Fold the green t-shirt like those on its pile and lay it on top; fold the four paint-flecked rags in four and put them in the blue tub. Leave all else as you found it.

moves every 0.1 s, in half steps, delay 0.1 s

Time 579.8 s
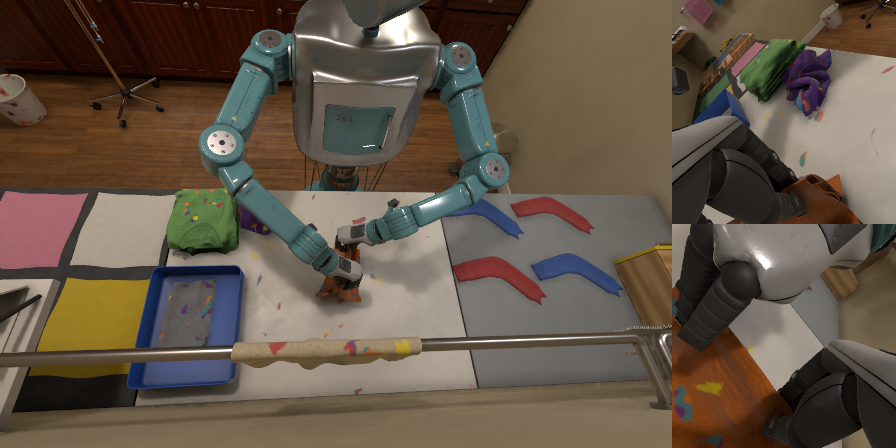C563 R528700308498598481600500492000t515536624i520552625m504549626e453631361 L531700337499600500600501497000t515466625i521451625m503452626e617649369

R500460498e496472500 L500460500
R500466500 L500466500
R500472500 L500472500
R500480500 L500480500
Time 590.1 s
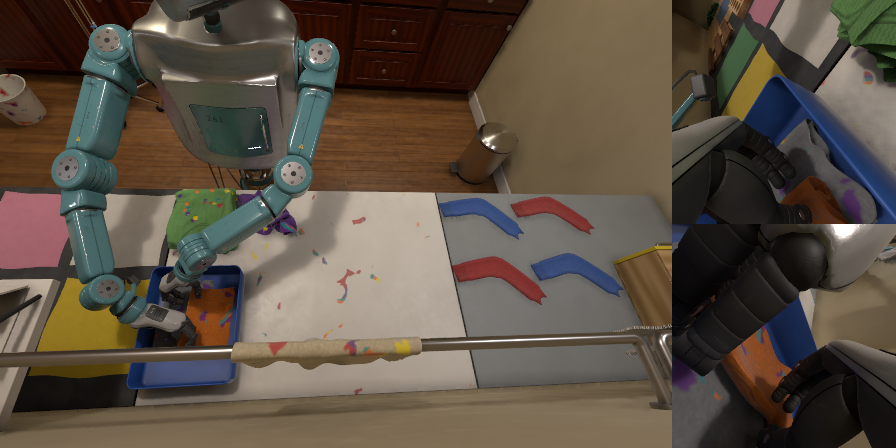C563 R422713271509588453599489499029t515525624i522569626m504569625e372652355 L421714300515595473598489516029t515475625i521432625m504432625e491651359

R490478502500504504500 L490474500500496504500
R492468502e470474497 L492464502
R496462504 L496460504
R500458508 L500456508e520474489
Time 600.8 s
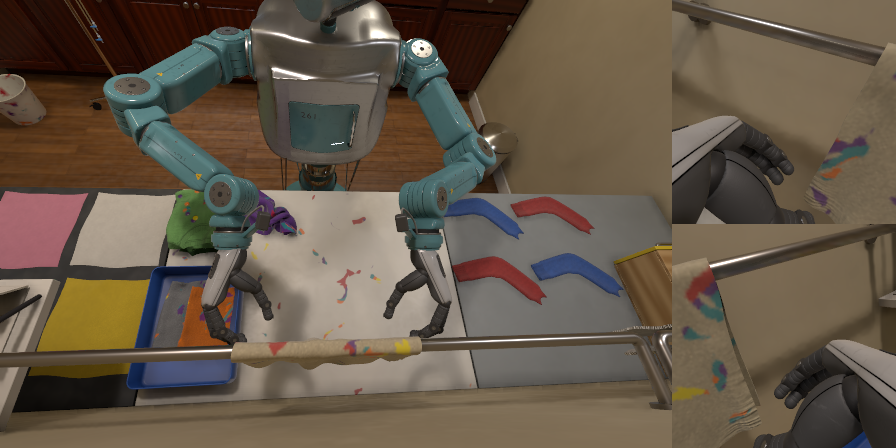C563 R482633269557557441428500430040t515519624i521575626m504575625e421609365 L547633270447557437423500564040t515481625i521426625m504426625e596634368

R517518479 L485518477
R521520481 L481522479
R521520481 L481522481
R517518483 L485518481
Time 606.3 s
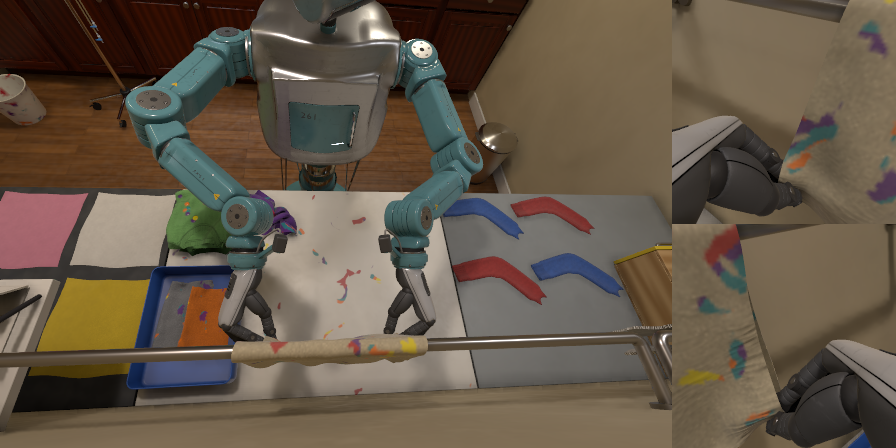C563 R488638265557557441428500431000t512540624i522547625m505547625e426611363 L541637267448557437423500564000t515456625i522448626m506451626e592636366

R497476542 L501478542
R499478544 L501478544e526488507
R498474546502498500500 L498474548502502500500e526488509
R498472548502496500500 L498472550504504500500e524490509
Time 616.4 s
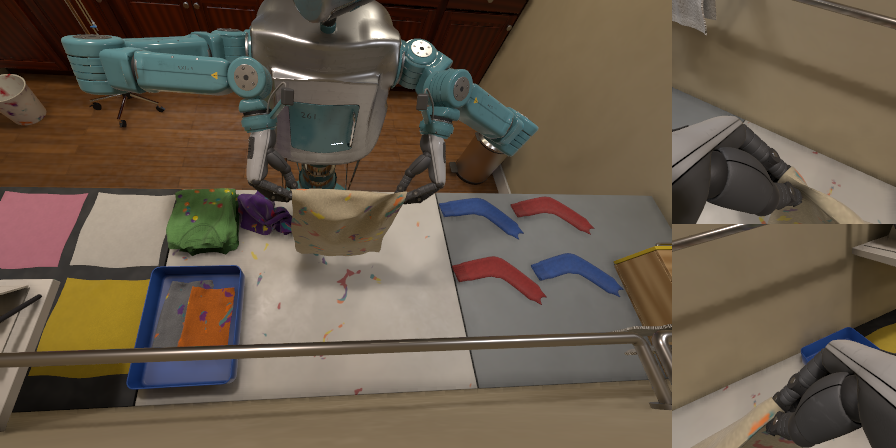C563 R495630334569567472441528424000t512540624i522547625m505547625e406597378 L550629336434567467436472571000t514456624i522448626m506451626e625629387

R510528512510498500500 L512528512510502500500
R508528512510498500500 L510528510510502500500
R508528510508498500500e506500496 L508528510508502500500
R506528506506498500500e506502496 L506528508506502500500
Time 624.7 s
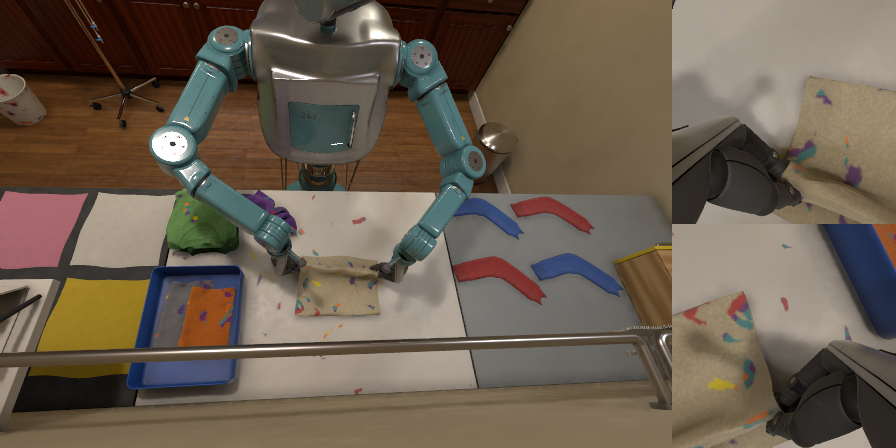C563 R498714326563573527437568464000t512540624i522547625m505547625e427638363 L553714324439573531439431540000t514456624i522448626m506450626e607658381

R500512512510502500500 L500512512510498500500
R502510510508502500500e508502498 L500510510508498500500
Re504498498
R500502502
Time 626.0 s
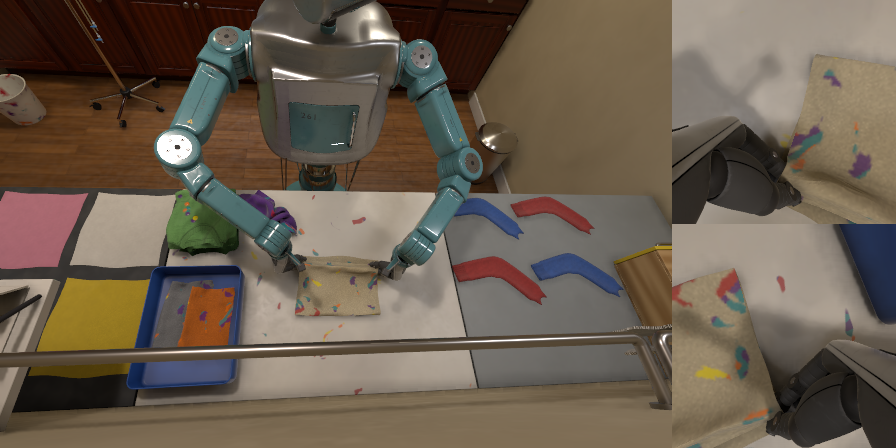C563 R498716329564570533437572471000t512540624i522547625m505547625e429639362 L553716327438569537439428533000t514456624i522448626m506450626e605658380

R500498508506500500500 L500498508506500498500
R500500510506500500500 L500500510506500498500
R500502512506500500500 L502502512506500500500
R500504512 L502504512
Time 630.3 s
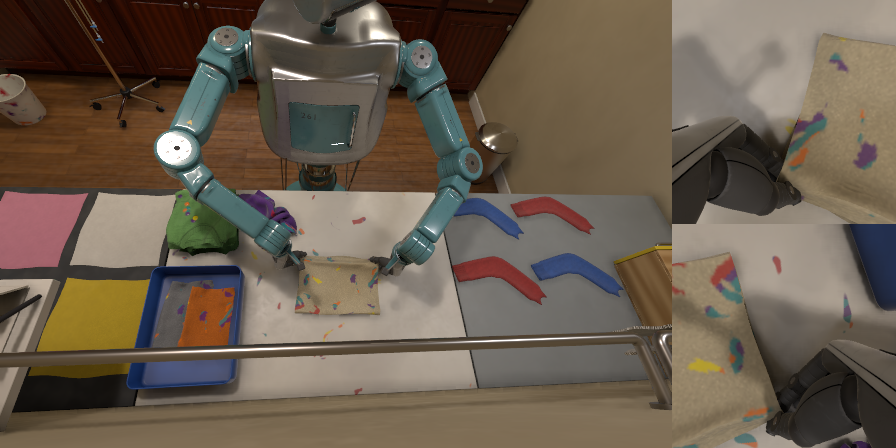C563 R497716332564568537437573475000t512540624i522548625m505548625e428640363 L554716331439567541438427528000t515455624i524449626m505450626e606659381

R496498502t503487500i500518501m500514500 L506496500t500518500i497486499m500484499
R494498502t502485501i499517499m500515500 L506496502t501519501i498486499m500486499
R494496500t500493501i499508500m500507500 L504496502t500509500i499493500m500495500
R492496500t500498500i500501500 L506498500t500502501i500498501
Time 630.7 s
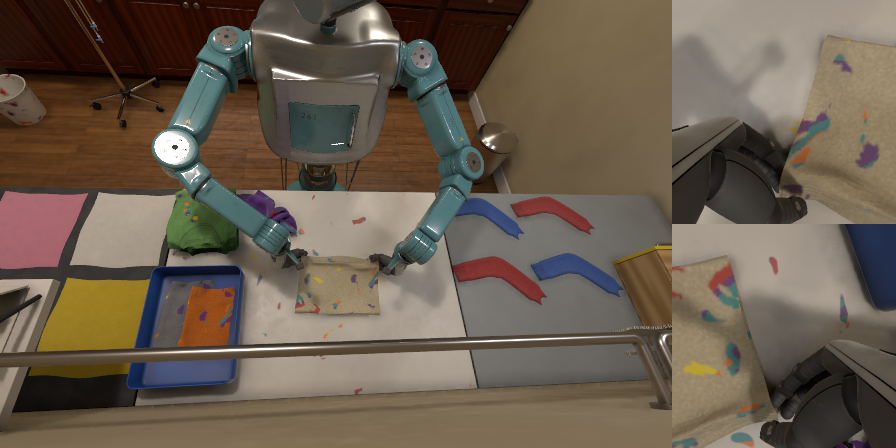C563 R496716333564568537437573475023t516528624i521566625m504565625e427640363 L555715331439567541438427529024t515472624i521434625m504434625e607659381

R484492499m500499500 L516494501i500501501e512488502
R476488501t500501500m500499500 L526488503
R470486501 L530486505t500499500i500501500
R470488501 L528488505
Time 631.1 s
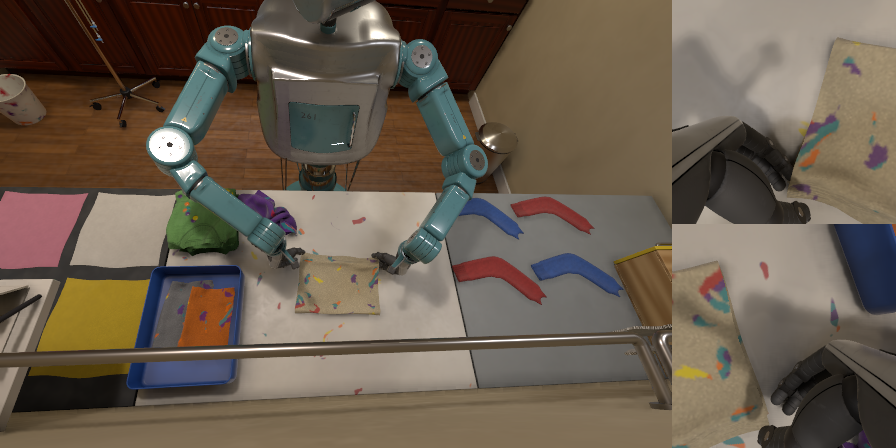C563 R493714333564568537437573475023t515528624i521565625m504566625e423638364 L558714331439567541438427528024t515473625i521434626m504434625e610657383

R482492501 L518494503
R494498502 L508498500
hold
hold
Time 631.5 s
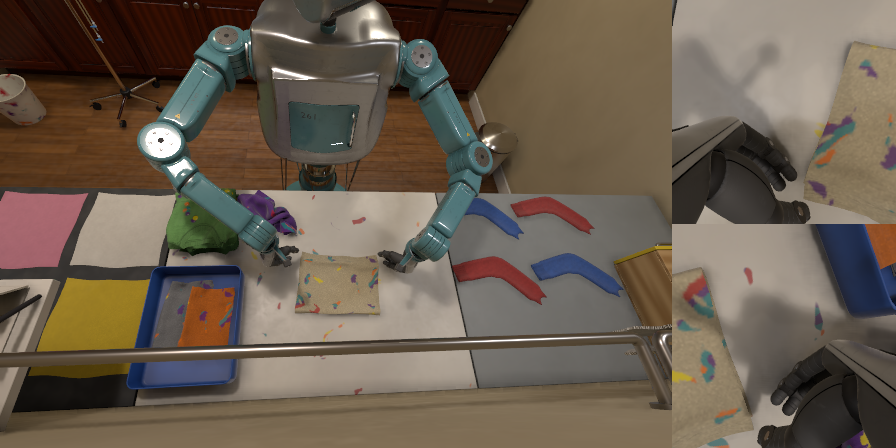C563 R489713333564568537437573475023t515528624i521565625m504566625e421637365 L562713332439567541438427529023t515472625i521434626m504434625e611656383

hold
R500488498498488508500t500494500i500506500m500506500 L500488498496512492500t500505500i500495500m500495501
R500476496494476514500t500489500i500512500m500512500 L500476498492524486500t500511500i500489500m500489501
R500470496491470518500t500484500i500516500m500516500 L498470496489530484500t500516500i500485500m500485500
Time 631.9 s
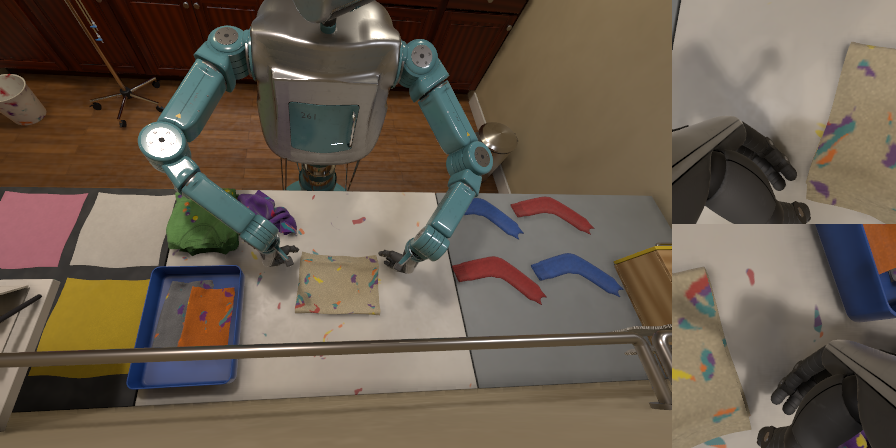C563 R489710333557571540435570469033t515523624i522571625m504571625e423635364 L562710332446571544437431535032t515476625i521430626m504430626e611654382

R500474498489470518500t500485500i500515500m500514500e524466487 L498474498489530484500t500516500i500485500m500485500
R502476498489470516500m500509500 L496476498489530484500
R502478496489470516500 L498478498488530486500m500495500
R504484496488470514500 L496482498488530488500
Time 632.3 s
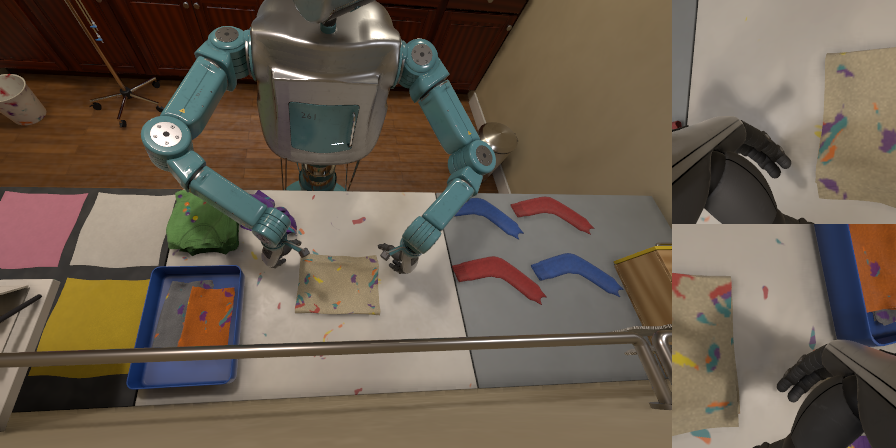C563 R489706332539580545437559450061t515509625i522585625m504585625e427629361 L562706331465581548440441554061t515491625i521415626m504415626e610651380

R504488496488468514500 L496488498486530488500
R506490494488468512500 L496492500486530490500
R504492492486468512500 L496492500484530489500
R504494492484468509500 L496492500484528491500
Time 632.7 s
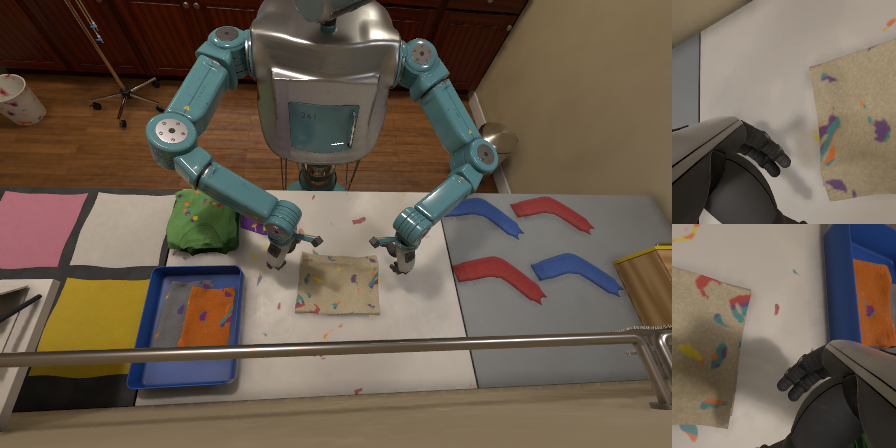C563 R489704331521587544446548431062t515508625i522585625m504585625e431626360 L562704331482588545449453572063t515492625i521415626m504415626e611649379

R506492490482468507500 L494492502482528493500
R506492486482468505500 L496494502482528495500
R507494484482466505500e502486500 L494494502482528495500
R507496482482466503500e502484500 L494496502482526497500
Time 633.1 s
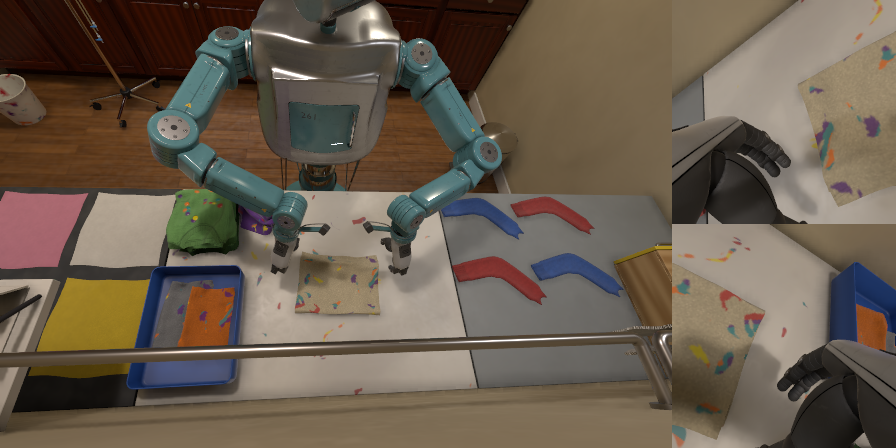C563 R489703328509593537460537416062t515508625i522585625m504585625e432624360 L562703331493593537462463585063t515492625i521415626m504415626e613649381

R509494482482466501500 L494494502482526499500
R507496482482466499500 L496496502482528501500
R507496480482466497500 L496496502482530501500
R507498480484466495500 L494498502484530501500e523492517
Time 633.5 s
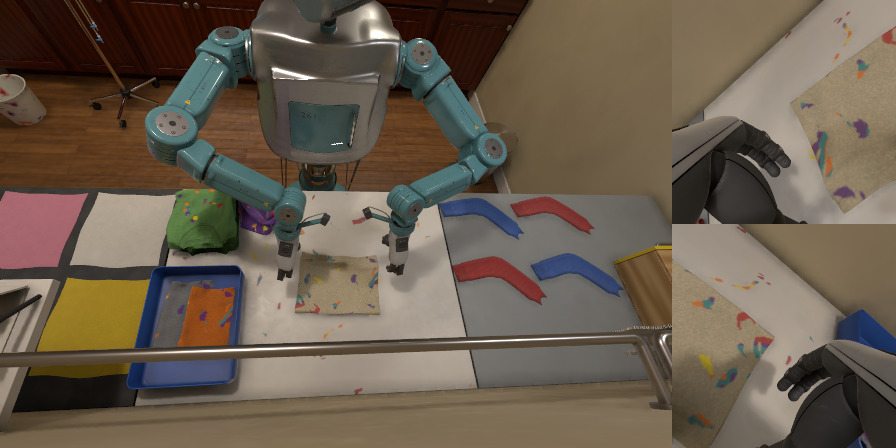C563 R491702324500597525482524405062t515508625i522585625m504585625e431622360 L561702331499597525480476595063t515492625i521415626m504415626e616648384

R507498480484466495500 L492498502486530504500
R507498478486464496500 L494498502486530504500
R507496478488464496500 L494498502488532504500
R509498478490464496500e490494504 L492498502490532504500
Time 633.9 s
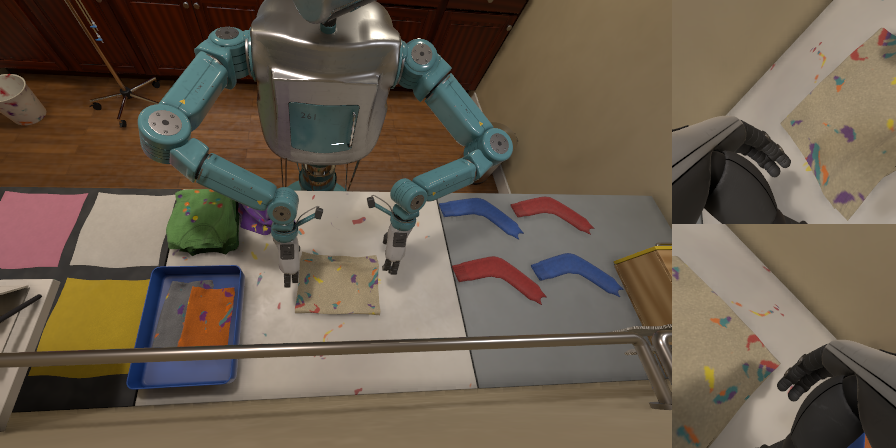C563 R492701319498599514508514401062t515508625i522585625m504585625e428622361 L560701331502599514502486599063t515492625i521415626m504415626e621647387

R509500478490464496500e490496504 L492500502492532504500
R511500478492466498500 L490500502494534504500
R511500478494466498500 L490500500494536502500
R517500477494464500500 L486500500494536502500
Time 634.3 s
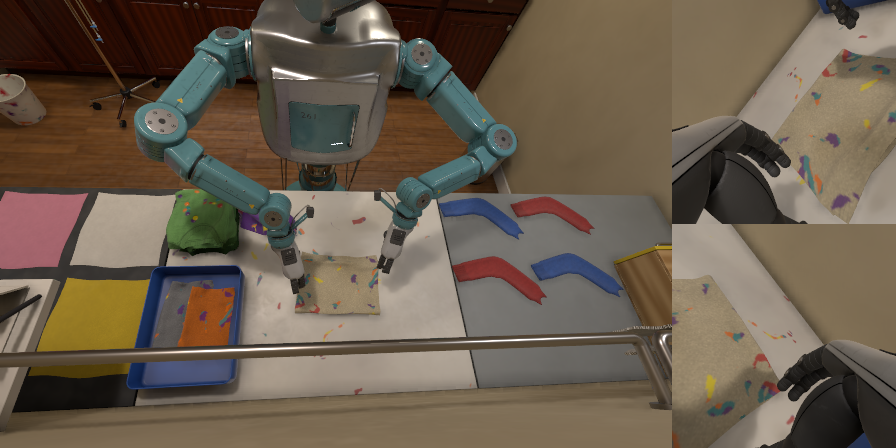C563 R494701314497600507537508407062t515508625i522585625m504585625e426622362 L557701331503600507530492595063t515492625i521415626m504415626e625646391

R521500475494466500500 L482502499496536502500
R527502475494466500500 L478502501496538502500
R529502475494466502500 L474502501496538504500
R531502475492464502500 L470502501498538504500
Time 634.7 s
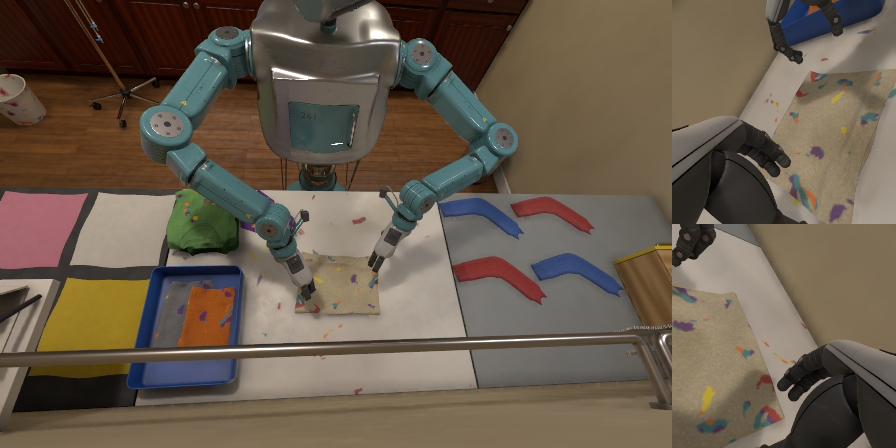C563 R499702309495600502559504419062t515508625i522585625m504585625e429623361 L553702331502600503554496584063t515492625i521415626m504415626e625646391

R533504475492464502500e532504493 L468502499498540502500
R535504477492466502500 L466504499498540502500
R537504479492466502500 L466504501498538502500
R537504481492466502500 L466504501498538502500
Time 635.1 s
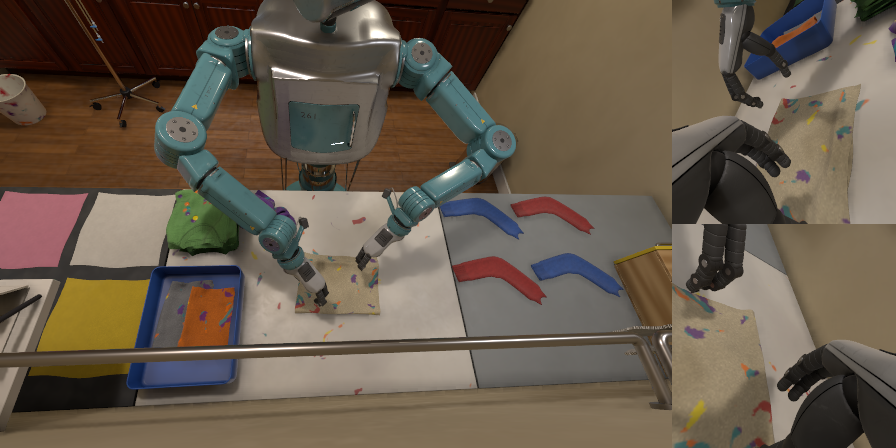C563 R506702304494600496575501434062t515508625i522585625m504585625e434624360 L547702331501600501573498568063t515492625i521415626m504415626e623646389

R535504483492466502500 L466504499498538502500
R534504489492464504500 L466504499498538502500
R534506493494464504500 L468504499500538502500
R532508495494464502500 L468506499500538502500e471500475
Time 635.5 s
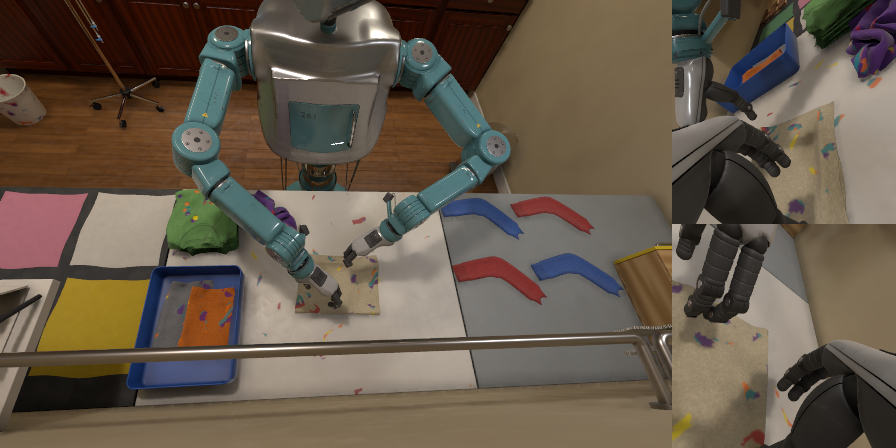C563 R514703301494599489590500457062t515508625i522585625m504585625e443632359 L539703330500600500591500542063t515492625i521415626m504415626e617647383

R532510495494464502500 L466508497500536502500
R534510497494464502500 L464510497498536500500
R536512499494466502500 L464514497500536500500
R536514499494466502500 L466516495500534500500
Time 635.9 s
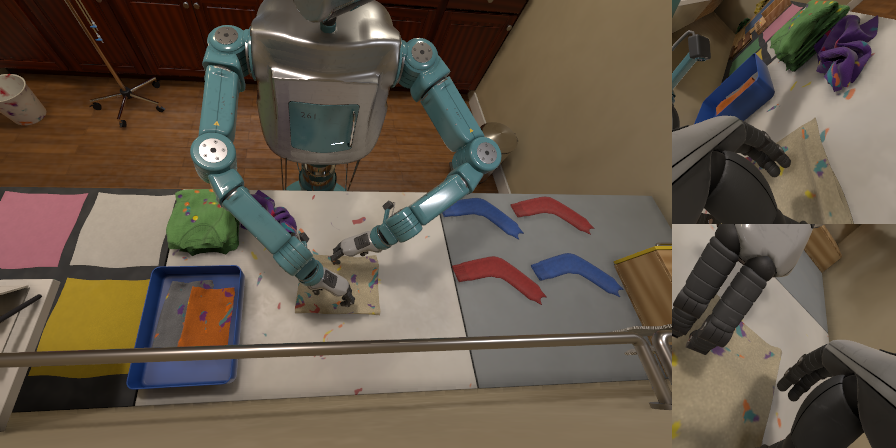C563 R521705300497599484598500481062t515508625i522585625m504585625e451639360 L532705330500600500599500517063t515492625i521415626m504415626e609648378

R532514499494468502500 L468514493500530500500
R520510501496478500500 L478508495500520500500
hold
hold
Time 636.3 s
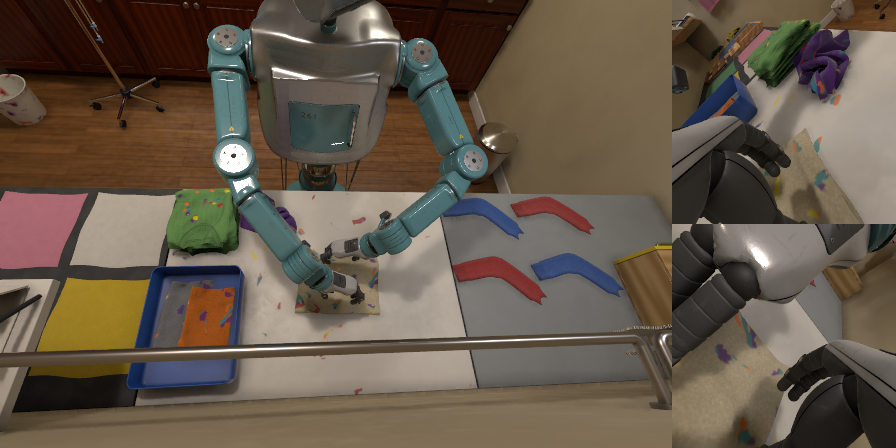C563 R526707300500598481600500497062t515508625i522585625m504585625e459643361 L527707329499600500600501502063t515492625i521415626m504415626e603650375

R500500500
hold
R500508500 L500508500
R500520500 L502520502
R502530502 L502532502500502500500
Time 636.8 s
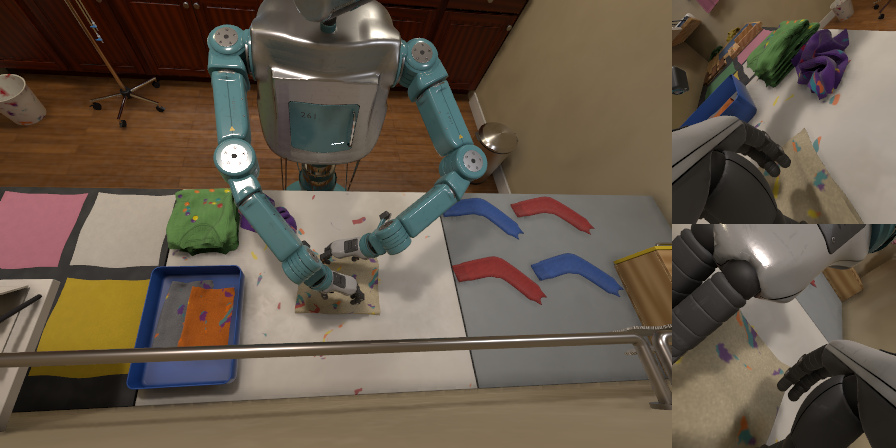C563 R526709300500598481600500497062t515508625i522585625m504585625e460644362 L527709329499600500600501502063t515492625i521415626m504415626e602651375

R502534502 L502534500
R502534502 L502532500
R502534502 L502534500498502500500
R502528502 L502530500
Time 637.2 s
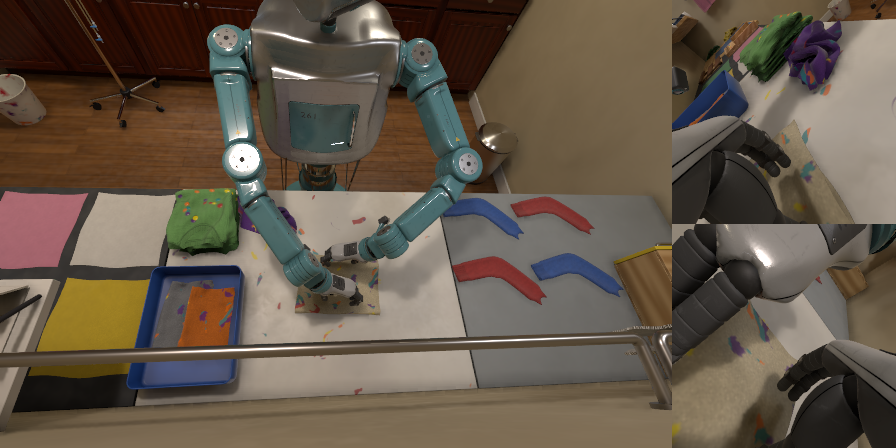C563 R526716300500598481600500497062t515508625i522585625m504585625e465648364 L527716329499600500600501501063t515492625i521415626m504415626e601655376

R502522500 L500522500
R500514500 L500514500
R500512500 L500512500
R498510500 L500510500
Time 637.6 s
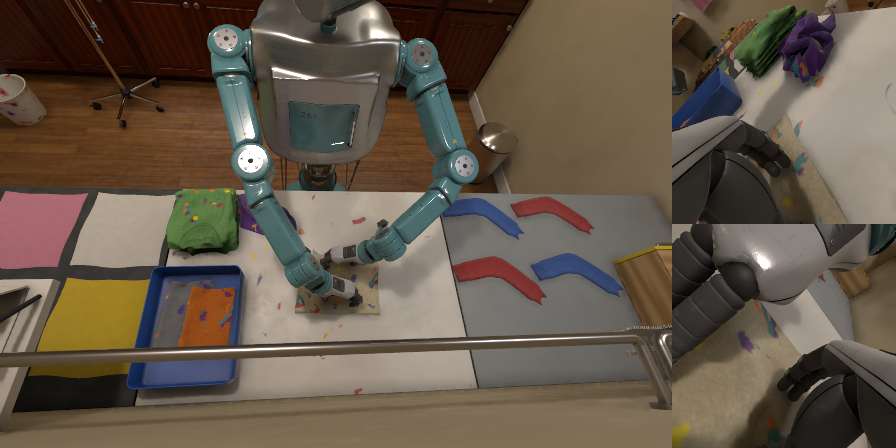C563 R526720300500598481600500497062t515508625i522585625m504585625e468650365 L528720329499600500600501500063t515492625i521415626m504415626e600657377

hold
R500506500 Lt500499500
hold
hold
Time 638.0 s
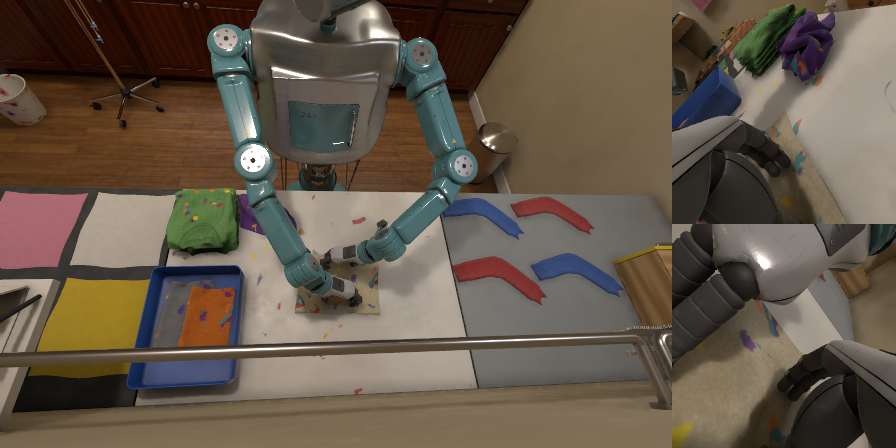C563 R527720301500598481600499497062t515508624i521585625m504585625e469650366 L528720329499600499600501500063t515492625i521415626m504415626e600657377

Rt500504500i500497500m500497500 Lt500498500i500502500m500503500
Rt500506500i500495500m500495500 Lt500496500i500504500m500505500
Lm500505500
Ri500495500m500495500 Li500504500m500505500
Rt501505500i500495500m500495500 Lt500496500i500505500m500505500
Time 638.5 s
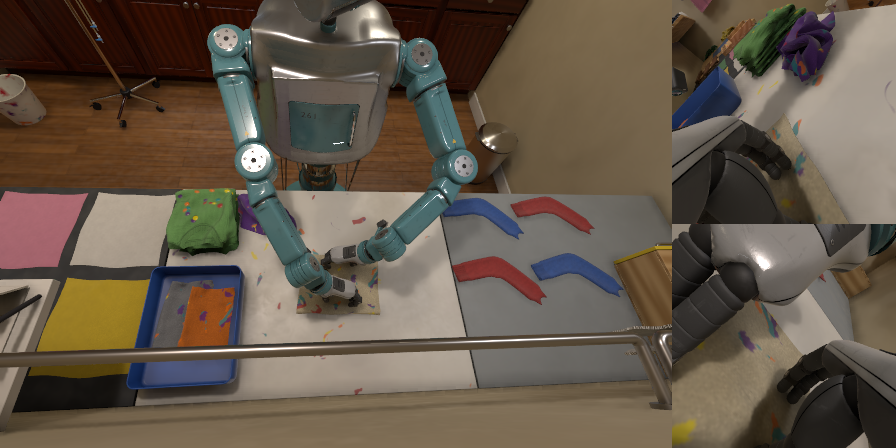C563 R527720301500598481600499497055t514511624i521583625m504580625e470650366 L527720329499600499600501500057t515491625i521418626m504419626e600657377

Ri500495500m500495500 Li500505500m500505500
Rt501504500i500495500m500495500 Lt500496500i500505500m500505500
Rt501504500i500495500m500495500 Lt500496500i500505500m500506500
Rt500504500i500495500m500495500 Lt500496500i500506500m500506500
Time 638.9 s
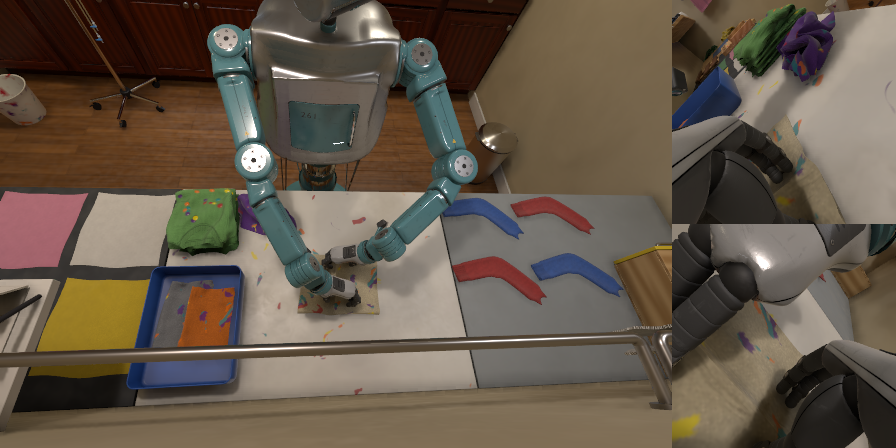C563 R527720301500598481600499497048t515514624i521581625m504574625e470650366 L527720329499600499600501500049t515488625i521423626m504425626e600657377

Rt500505500i500495500m500495500 Lt500495500i500506500m500506500
Ri500495500m500495500 Lt500495500i500506500m500506500
Rt501505500i500495500m500495500 Lt500495500i500506500m500506500
Rt501505500i500495500m500495500 Lt500494500i500506500m500506500
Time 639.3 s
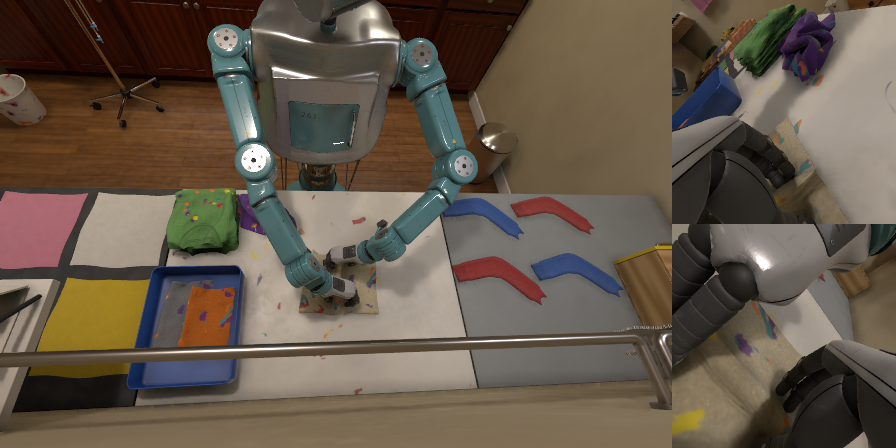C563 R527720301500598481600499497040t515518624i521578625m504568625e470650366 L527720329499600499600501500038t515484625i521430626m504433626e600657377

Rt501505500i500495500m500495500 Lt500494500i500507500m500506500
Rt500505500i500495500m500495500 Lt500494500i500507500m500506500
Rt500505500i500495500m500495500 Lt500494500i500507500m500506500
Rt500506500i500495500m500495500 Lt501493499i500507499m500506499
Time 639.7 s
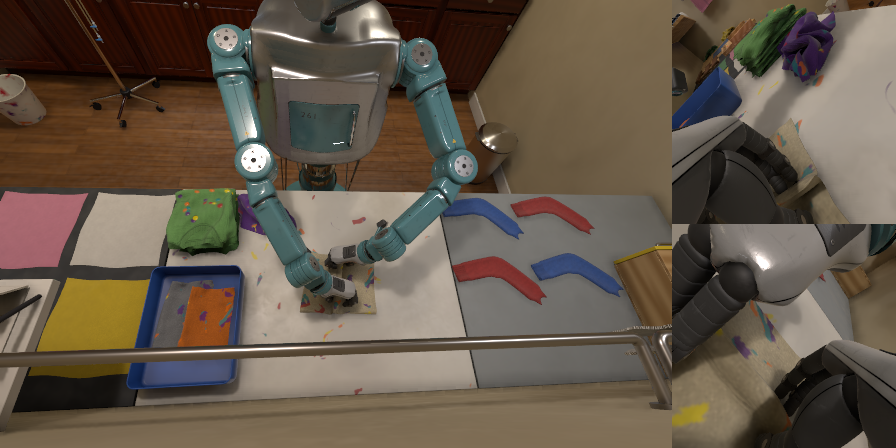C563 R527720301500598481600499497032t515521625i521574626m504564625e470650366 L527720329499600499600501500026t515479625i521436626m504439626e600657377

Rt500506500i500494500m500495500 Lt501493499i500508499m500506499
Rt500506500i501494500m500495500 Lt500493500i500507500m500506500
Rt500506500i501494500m500495500 Li500506500m500505500
Rt500506500i500494500m500494500 Lt500495500i500506500m500505500
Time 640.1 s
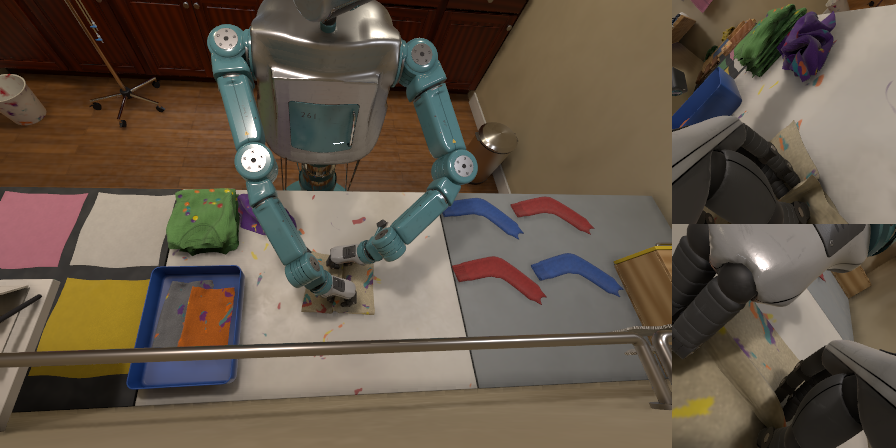C563 R527720301500598481600499497020t515527625i521568626m504557626e470650366 L527720329499600499600501500011t515471625i521444626m504447626e600657377

Rt500506500i500494500m500494500 Lt500494500i500507499m500506500
Rt500507499i500493499m500494499 Lt500493500i500507499
Rt500507499i500493499m500494499 Lt500493499i500507498m500504499
Rt500507499i500493499m500494499 Lt500492499m500502499
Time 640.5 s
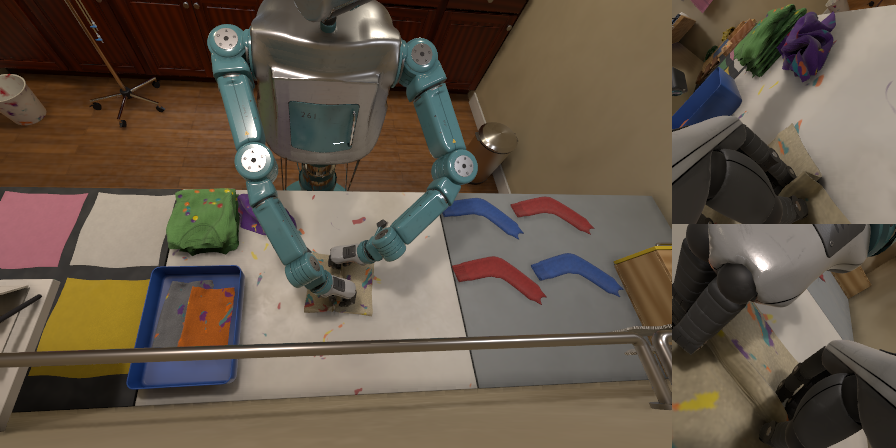C563 R527720301500598481600499497009t515532625i521562626m504552626e470650366 L527720329499600499600501500002t514468625i521451625m504451626e600657377

Rt500502500 Lt501489497i499505498m500504498
Ri500495500 L502504500502500500500t503476492i498513494m501509496
Ri500495500m500499499 Lt505465484i497521489m501513493
Rt500501499i500494499 Lt505462482i498523488m501514492
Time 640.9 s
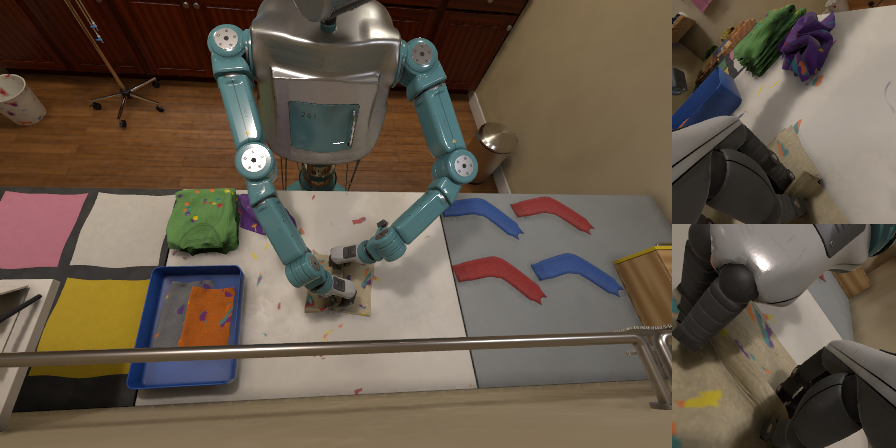C563 R527720301500598481600499497006t515532625i521558626m504549626e470650366 L528720329499600500600501500000t514466625i519452625m505451626e600657377

Ri500493499
Ri500493499
Rt500503499i500497499
Rt501516496i499491496m501496498
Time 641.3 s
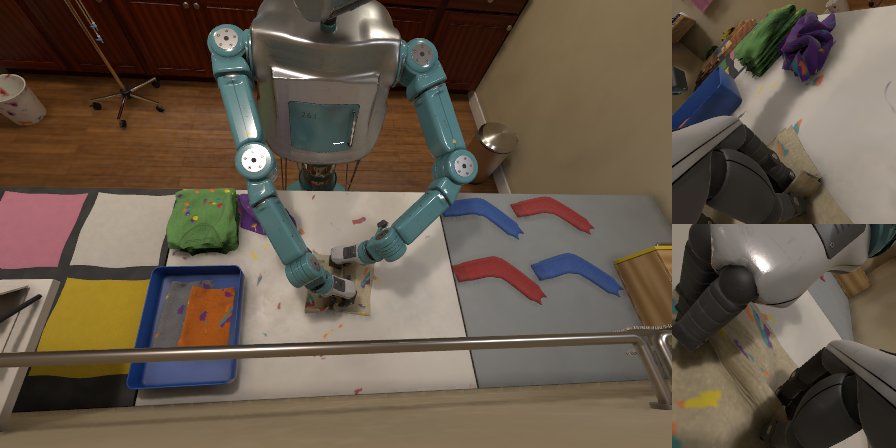C563 R527720301500598481600499497005t515532625i521555626m504549625e470650366 L528720329499600500600501500000t515466625i521452625m505451626e600657377

Rt503528490i499483492m501492496
Rt504535483i498477488m501489493
Rm501488494
Rt503533484i495479489
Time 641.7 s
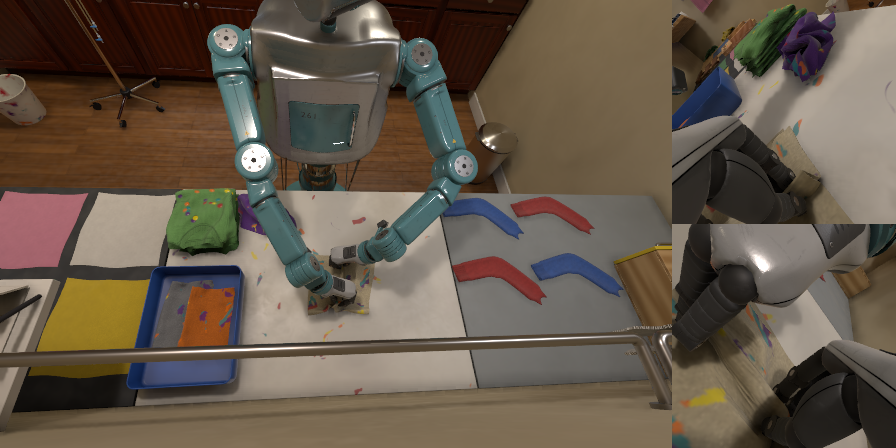C563 R527720301500598481600499497000t517536624i523554625m505549625e470650366 L528720329499600500600501500000t515466625i521452625m505451626e600657377

hold
Rt503533484i497477489
Rm501487493
hold
Rt503534483i497477488
hold
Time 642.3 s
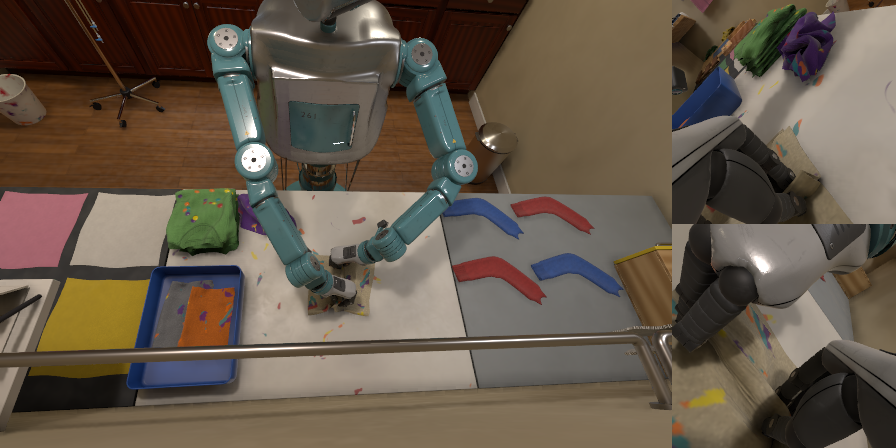C563 R527719301500598481600499497000t516536624i522553626m503548625e470650366 L528720329499600500600501500000t515466625i521452625m505451626e600657377

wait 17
R494504498 L500500502
R494498498 L500494502
R496488498 L500484500e506486494
R496476498i497477488 L500474500
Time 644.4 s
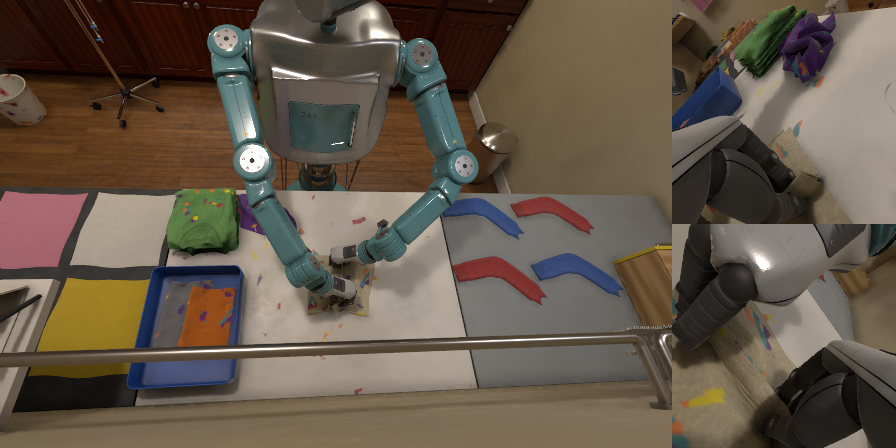C563 R527719301500598481600500497000t516536624i522553626m503548625e467649365 L528718329499600500600501500000t515466625i521452625m505451626e600656376

R498464500t503535483 L500466502
R498458500e468470485 L500460502
R498454500 L500456502
R498452498i498476488m502487493 L500454500
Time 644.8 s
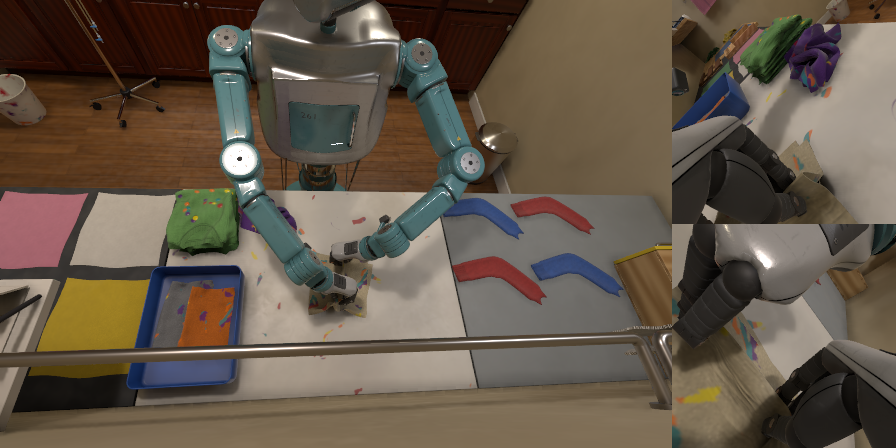C563 R527710301500598481600500497000t516536624i521553626m503548625e461644362 L528710329499600500600501500000t515466625i521452625m505451626e602651375

R498450498 L500452500
R498450498 L500452500
R500452498 L500454502
R498454498 L500458502
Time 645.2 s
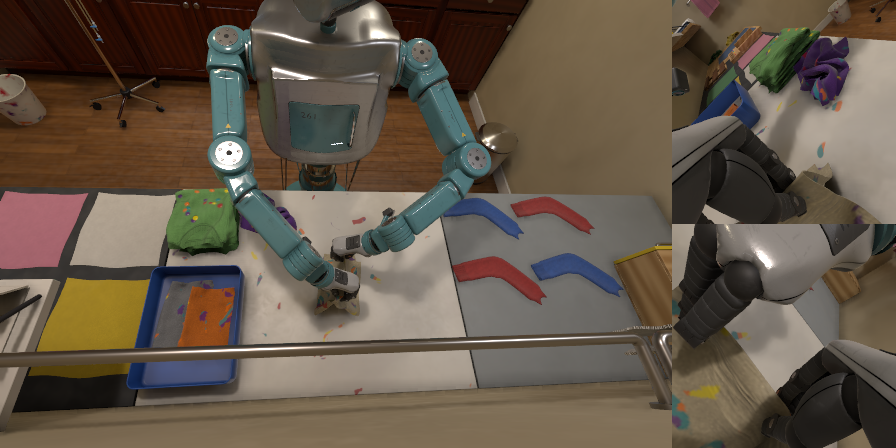C563 R527702301500598481600500497000t516536624i521553626m505548626e457640360 L528701329499600500600501500000t515466625i521452625m505451626e604648375

R498460498 L500462500
R498466498 L500470500
R498478498 L500478500
R500484498 L500486500
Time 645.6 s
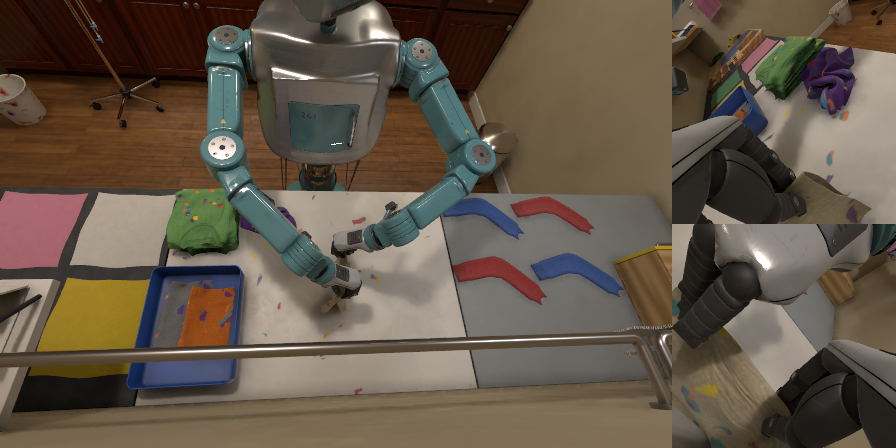C563 R526694301500598481600500497000t516536624i521553626m505548626e455635359 L528694329499600500600501500000t515466625i521452625m505451626e605644374

L500494502
L500498502
hold
hold
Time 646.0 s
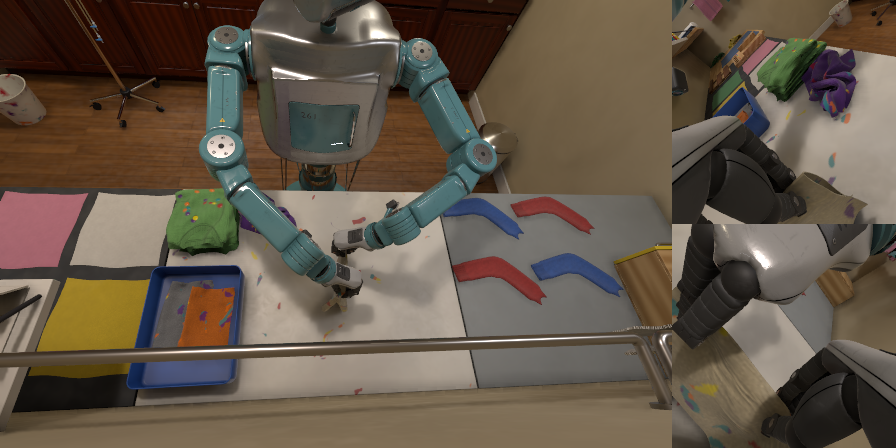C563 R527693301500598481600500497000t516536624i521553626m505548626e455635359 L528692329499600500600501500000t515466625i521452625m505451626e605644374

hold
hold
hold
hold
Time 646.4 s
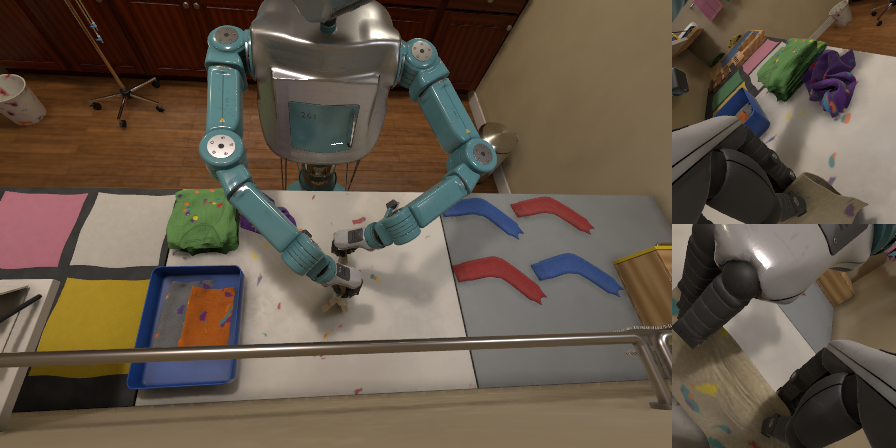C563 R527693301500598481600500497000t516536624i521553626m505548626e455635359 L528692329499600500600501500000t515466625i521452625m505451626e605644374

hold
hold
hold
hold
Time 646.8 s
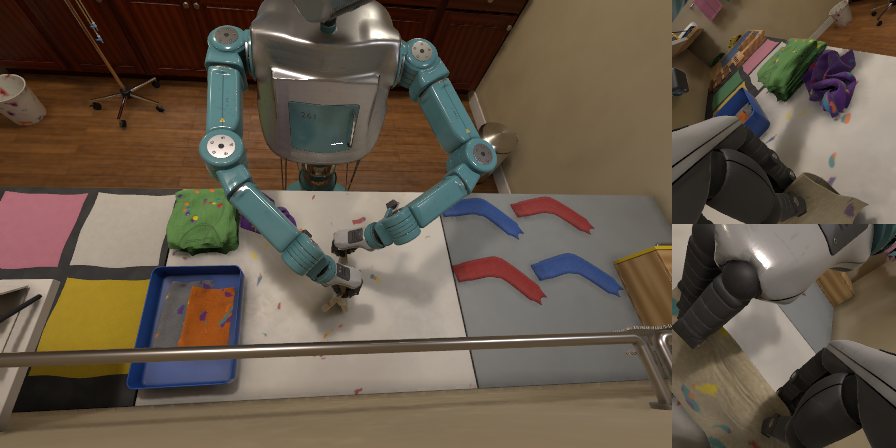C563 R527693301500598481600500497000t516536624i521553626m505548626e455635359 L528692329499600500600501500000t515466625i521452625m505451626e605644374

hold
hold
hold
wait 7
R492504486494500500500 L492506488494498498500e494492494
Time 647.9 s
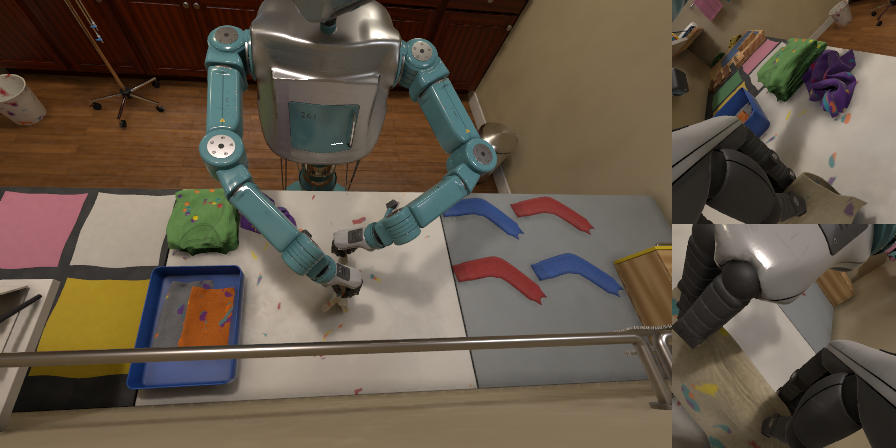C563 R527693301500598481600500497000t516536624i521553626m505548626e455635359 L528692329499600500600501500000t515466625i521452625m505451626e605644374

R485506471488500500500 L485510473488494498500
R479510461484502497500 L477510463484492497500
R477510459482502497500 L475510459484492495500
R477510455480500497500e496506502 L473512457482490495500
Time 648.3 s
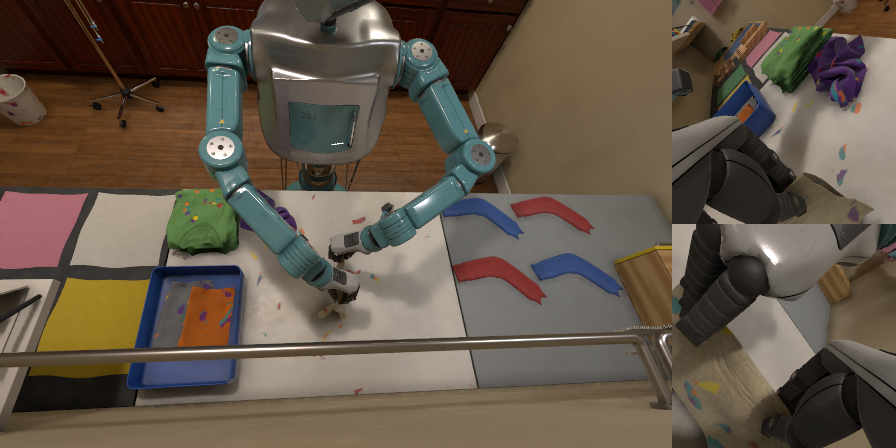C563 R524694295501596473600498496000t516536624i521553626m505548626e454637359 L524694323501600492600499504000t515466625i521452625m505451626e601643371

R477512455478500497500 L473514457480490495500
R479512455480502497500 L473514457480492495500
R479512457480502497500 L473512457482492493500
R481510461482502497500 L475512461484492493500
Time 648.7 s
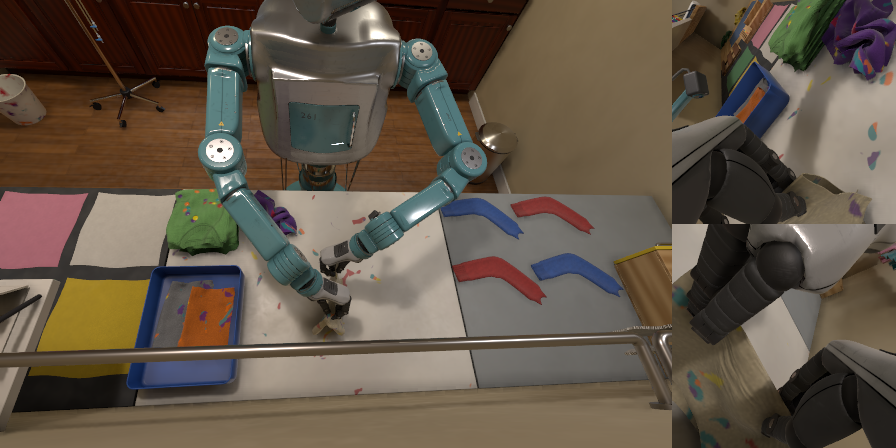C563 R519696285502592460600496496000t516536624i521553626m505548626e454639360 L519697314505598479599497511000t514466625i521452625m505451626e594643369

R483510465484502499500 L479510467486494496500
R491506478 L487506480490496498500
R496502492496500500500
hold
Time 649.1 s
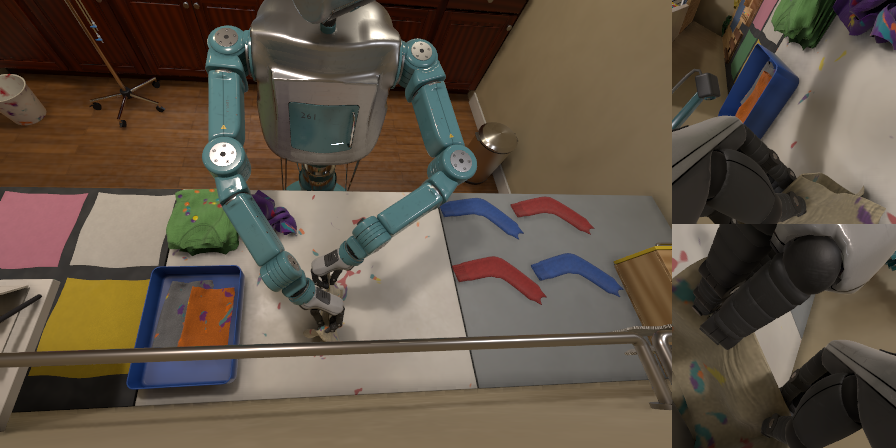C563 R517698279502588452600495496000t516536624i521553626m505548626e455641360 L516698307509596472599495515000t514466625i521452625m505451627e590644367

hold
hold
hold
B500497500
